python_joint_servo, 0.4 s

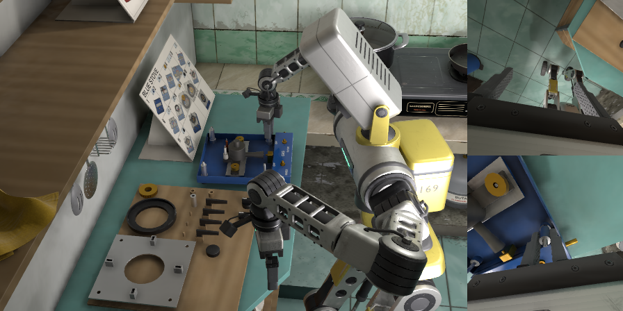R joints 44 109 -83 98 -79 52 13, 215 -582 62, 0 1 -100, -46 -89 0, 18. L joints 146 59 -125 121 -60 90 -127, 340 250 321, 0 0 -100, 0 -100 0, 110. Torso joints 415. Base. Camera 467 1188 1338, -6 -79 -61, -99 11 -5
right.servo_j([0.768, 1.904, -1.451, 1.716, -1.376, 0.904, 0.232])
right.gripper.move(0.018)
left.servo_j([2.544, 1.034, -2.186, 2.110, -1.055, 1.572, -2.214])
left.gripper.move(0.110)
torso.move(0.415)
base.move(0.000, 0.000, 0.000)

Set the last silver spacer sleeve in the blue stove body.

right.servo_j([0.770, 1.915, -1.439, 1.724, -1.373, 0.917, 0.231])
right.gripper.move(0.027)
